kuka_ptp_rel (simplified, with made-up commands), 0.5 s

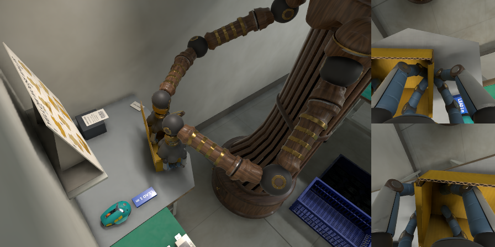R joints 7 63 -82 72 57 -95 7, 710 65 820, 3 -13 -99, 55 83 -10, 66, tips 0 -45 179, 35 -1 175, 0 42 174, -45 0 179. L joints 52 52 -82 99 53 -102 5, 671 263 838, 0 0 -100, -82 58 0, 11, tips 0 11 174, 19 -3 170, 4 -19 170, -9 1 173. Torso joints 355. Base. Camera 752 856 1808, -14 -65 -75, -99 14 6

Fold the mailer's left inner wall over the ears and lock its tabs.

R: GRIP(66.6)
L: PTP_REL {A1 0.05, A2 -0.01, A3 -0.01, A4 0.05, A5 0.00, A6 -0.01, A7 0.00}
L: GRIP(45.5)
L: SET_thumb({thumb_x 0.0, thumb_y 44.4, thumb_z 16.9})
L: SET_index({index_x 20.1, index_y -6.6, index_z 7.8})
L: SET_middle({middle_x 5.9, middle_y -24.9, middle_z 5.9})
L: SET_ring({ring_x -43.7, ring_y -0.4, ring_z 28.3})
